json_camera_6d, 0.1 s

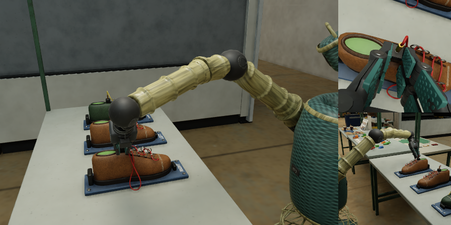R -163 116 988, -17 51 85, 96 -10 26, 18. Camera 1426, -1 -94 -35
{"arm": {"position": [-0.163, 0.116, 0.988], "rotation": [-0.216, -0.857, 0.469, 0.961, -0.103, 0.256], "gripper": 0.018}}

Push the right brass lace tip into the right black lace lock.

{"arm": {"position": [-0.163, 0.115, 0.988], "rotation": [-0.216, -0.853, 0.475, 0.961, -0.101, 0.256], "gripper": 0.018}}
